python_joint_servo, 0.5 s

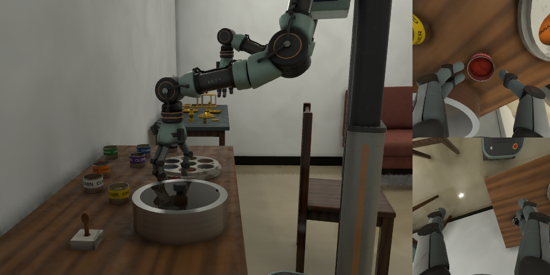R joints 6 0 109 0 -115 -90, 433 -237 234, 0 0 -100, 0 100 0, 126, tips 0 -75 146, 12 74 147, -12 74 147. L joints -1 24 79 24 -79 60, 399 404 62, 0 0 -100, -42 -91 0, 62, tips 0 40 146, 12 -39 147, -12 -39 147. Torso joints 931. Base. Camera -14 1286 373, 33 -92 -21, -94 -33 -1
right.servo_j([0.100, -0.002, 1.900, -0.003, -2.000, -1.572])
right.gripper.move(0.126)
right.move_thumb(0.000, -0.075, 0.146)
right.move_index(0.012, 0.074, 0.147)
right.move_middle(-0.012, 0.074, 0.147)
left.servo_j([-0.016, 0.413, 1.371, 0.419, -1.371, 1.055])
left.gripper.move(0.062)
left.move_thumb(0.000, 0.040, 0.146)
left.move_index(0.012, -0.039, 0.147)
left.move_middle(-0.012, -0.039, 0.147)
torso.move(0.931)
base.move(0.000, 0.000, 0.000)

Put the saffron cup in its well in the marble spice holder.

left.servo_j([0.001, 0.394, 1.301, 0.412, -1.318, 1.029])
left.gripper.move(0.063)
left.move_thumb(0.000, 0.041, 0.146)
